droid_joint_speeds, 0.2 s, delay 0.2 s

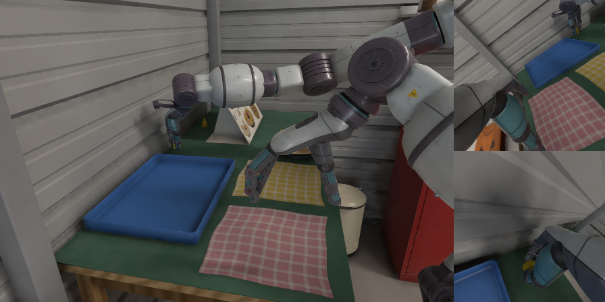R joints 78 25 -49 46 16 -81 80, 947 -430 875, 0 0 -100, 41 -91 0, 19, tips 21 37 153, 29 77 154, 6 76 155. L joints 49 43 -35 128 35 -90 39, 610 158 997, 0 1 -100, -98 21 0, 119, tips 22 14 152, 30 -130 154, 6 -130 154. Torso joints 516. Base. Camera 715 654 1290, 3 -92 -38, -100 -2 -3

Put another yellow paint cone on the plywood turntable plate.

[-0.40, 0.61, 0.08, 1.13, 0.26, -0.06, -0.28, 0.97, 0.000, 0.000, 0.000, 0.000, 0.000, 0.000, 0.000, 0.000, 0.000, 0.00, 0.01, 0.01, 0.00, 0.01, 0.00, 0.00, 0.00, 0.000, 0.000, 0.000, 0.000, 0.000, 0.000, 0.000, 0.000, 0.000, -0.003, 0.000, 0.000, 0.00]
